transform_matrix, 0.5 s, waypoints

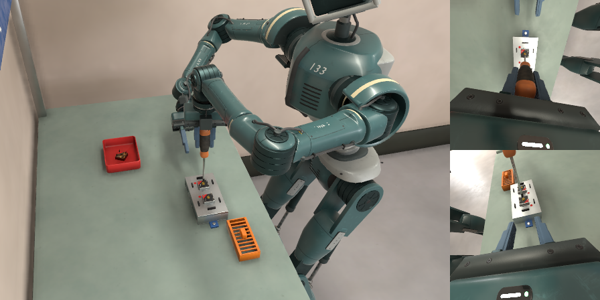R 394 -126 92, 6 86 -51, 100 -8 0, 40. L 404 -2 208, 0 -1 -100, -97 25 0, 29. Base. Camera 726 953 1000, -29 -72 -63, -94 34 4
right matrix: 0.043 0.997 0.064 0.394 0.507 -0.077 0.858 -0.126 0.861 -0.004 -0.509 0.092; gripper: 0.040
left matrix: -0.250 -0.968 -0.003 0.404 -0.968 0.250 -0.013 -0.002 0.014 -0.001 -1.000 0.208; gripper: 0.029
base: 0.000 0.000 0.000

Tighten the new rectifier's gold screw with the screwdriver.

right matrix: 0.042 0.997 0.064 0.393 0.507 -0.077 0.858 -0.125 0.861 -0.004 -0.509 0.092
left matrix: 0.757 -0.653 0.000 0.403 -0.653 -0.757 -0.007 -0.003 0.004 0.005 -1.000 0.208; gripper: 0.000
